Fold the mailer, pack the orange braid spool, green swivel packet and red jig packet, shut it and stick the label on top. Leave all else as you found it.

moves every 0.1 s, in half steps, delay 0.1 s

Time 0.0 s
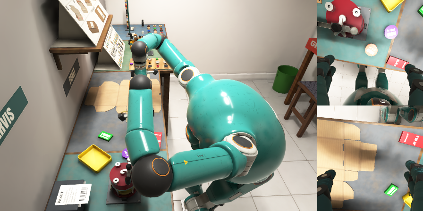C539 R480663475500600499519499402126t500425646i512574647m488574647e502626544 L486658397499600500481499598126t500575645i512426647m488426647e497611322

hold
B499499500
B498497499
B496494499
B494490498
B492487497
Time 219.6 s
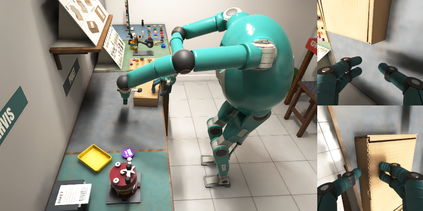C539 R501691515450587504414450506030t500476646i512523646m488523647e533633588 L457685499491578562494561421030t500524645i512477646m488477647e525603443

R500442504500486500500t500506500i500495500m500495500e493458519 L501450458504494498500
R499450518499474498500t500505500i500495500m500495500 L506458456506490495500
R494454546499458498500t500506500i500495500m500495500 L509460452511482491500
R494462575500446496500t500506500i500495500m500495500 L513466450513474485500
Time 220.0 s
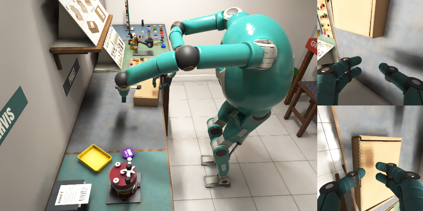C539 R501679517450587498413450498017t500483646i512517647m488517647e532625594 L457675490489577563498563423032t500525645i512476647m488476647e528595436

R492466594500442496500t500505500i500495500m500495500 L512464449513472485500
R492472600499442498500t500506500i500495500m500495500 L513466446514472487500
R492482595499442498500t500506500i500495500m500495500 L515468441514472487500e535484436
R494492588500442496500t500505500i500495500m500495500 L516466438516472486500e538484439
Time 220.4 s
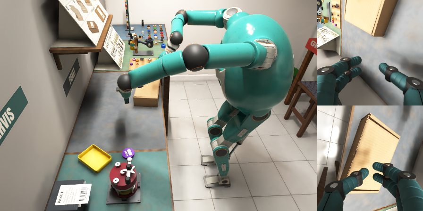C539 R500671535457588478421452463005t500490646i512512647m488512647e542616621 L459667479483572568520570431032t500525645i512476647m488476647e533589424

R494496584500442496500i500495500m500495500 L514470434515472485500
R495496581501442497500i500495500m500495500 L514468434516472486500
R497500580501442497500t500506497i500496498m500496498 L520474432513472485500
R496498579499442498500t500513494i500491496m500491496 L520474427513472485500e548494446
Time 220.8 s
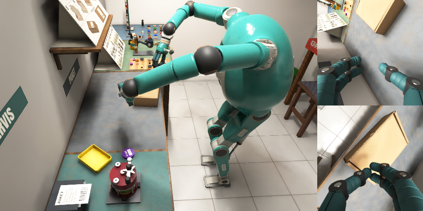C539 R499670553472588462442453433000t500494646i512507647m488506647e556608638 L462660465476566571541573445032t500525645i512476647m488476647e541586412

R498498578498442496500t500517491i500488494m500487494 L521474425514472487500
R499500577500440496500m500488494 L522478422516472486500
R499502577500440496500t500506497i500495498m500495498 L522478422516474486500e552502455
R499502562499452498500t500499500i500501500m500499500 L525482419514474487500
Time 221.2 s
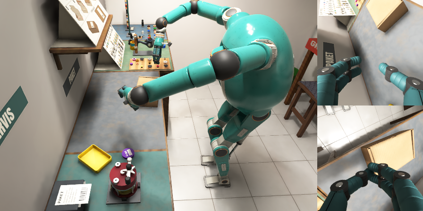C539 R499669569492588453474453416000t500499644i512504646m488504646e562607643 L466654449467562571558573464032t500525645i512476647m488476647e552584401

R500500530500474500500t500499500m500501500 L527486413514472487500
L529484413516472486500
L531488412515472485500
L531492407514472487500
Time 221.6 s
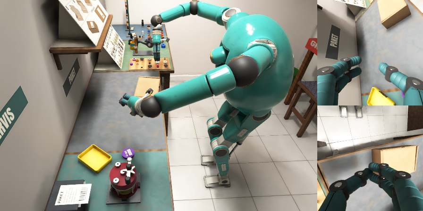C539 R499669577503588452493452412000t500496645i512505646m488505646e562608643 L471650431458558570571569485032t500525645i512476647m488476647e564584392

Ri500499500 L532494405514472487500
Rm500499500 L528498420510478489500
Rt500502500m500498500 L514500459506490495500
Rm500498499
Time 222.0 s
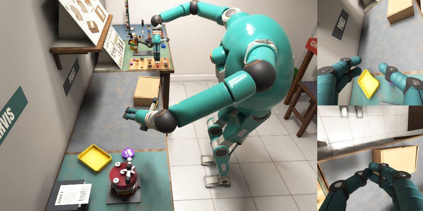C539 R499669577503588453493453412000t500496645i512506646m488505646e562608643 L477649411450556566578562506032t500525645i512476647m488476647e573585387

Rt500502499m500498499 L498500501500500500500
Rt500501499m500499499
hold
Rm500498499
